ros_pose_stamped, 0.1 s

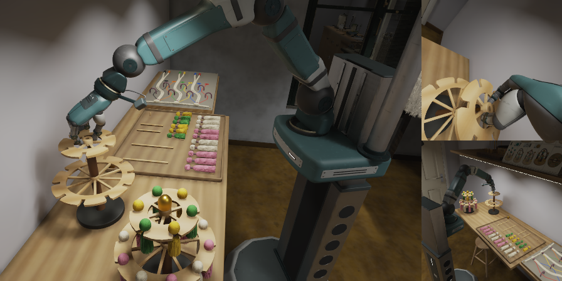R 736 63 265, 15 -27 -95, 88 47 0, 11, tips 14 29 124, 16 64 125, 6 45 63. Base. Camera 568 741 658, -20 -83 -51, -98 20 6
pose: {position: {x: 0.7358, y: 0.0627, z: 0.2648}, orientation: {x: 0.509, y: 0.846, z: -0.081, w: 0.135}}
gripper: {position: 0.0108}
thumb: {thumb_x: 0.0143, thumb_y: 0.0287, thumb_z: 0.1240}
index: {index_x: 0.0162, index_y: 0.0642, index_z: 0.1251}
middle: {middle_x: 0.0063, middle_y: 0.0449, middle_z: 0.0626}
base: {forward: 0.0000, left: 0.0000, turn_left: 0.000}

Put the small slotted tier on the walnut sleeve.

pose: {position: {x: 0.7357, y: 0.0629, z: 0.2612}, orientation: {x: 0.509, y: 0.846, z: -0.082, w: 0.136}}
gripper: {position: 0.0000}
thumb: {thumb_x: 0.0154, thumb_y: 0.0438, thumb_z: 0.1199}
index: {index_x: 0.0180, index_y: 0.0494, index_z: 0.1202}
middle: {middle_x: 0.0063, middle_y: 0.0449, middle_z: 0.0625}
